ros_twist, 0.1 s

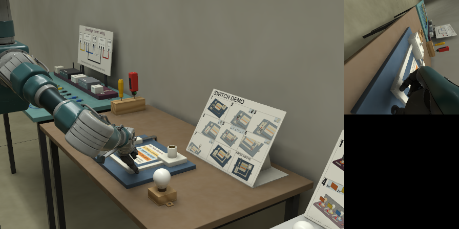R 424 -153 29, 48 -1 -87, 3 100 1, 20, tips 15 22 124, 15 70 125, 6 43 74, -10 40 66, -21 39 60. Base. Camera -190 -1410 688, 51 81 -31, 85 -53 -1

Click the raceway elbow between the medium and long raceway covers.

twist: {linear: {x: -0.001, y: -0.006, z: -0.026}, angular: {x: 0.00, y: 0.00, z: 0.00}}
gripper: {position: 0.020}
thumb: {thumb_x: 0.000, thumb_y: 0.000, thumb_z: 0.000}
index: {index_x: 0.000, index_y: 0.000, index_z: 0.000}
middle: {middle_x: 0.000, middle_y: 0.000, middle_z: 0.000}
ring: {ring_x: 0.000, ring_y: 0.000, ring_z: 0.000}
little: {little_x: 0.000, little_y: 0.000, little_z: 0.000}
cmd_vel: {linear: {x: 0.000, y: 0.000}, angular: {z: 0.00}}
